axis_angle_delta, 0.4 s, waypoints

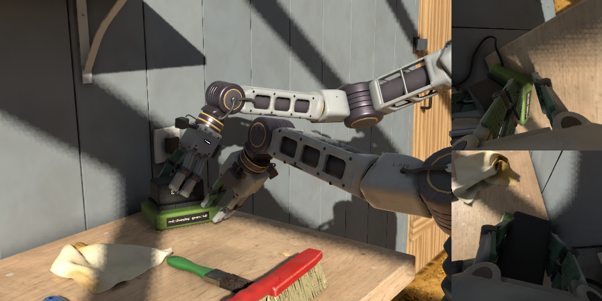R 757 -296 84, 54 22 -81, 35 -94 -2, 72. L 660 -246 39, 45 -46 -76, -54 54 -65, 30. Camera 721 891 417, -7 -97 -21, -100 7 -2

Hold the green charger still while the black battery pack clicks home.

right position: 0.0 -0.1 -0.1; rotation: 0.70 0.71 0.10 0.1; gripper: 8.6
left position: 0.1 0.1 -1.0; rotation: 0.71 0.69 0.13 1.3; gripper: 2.9
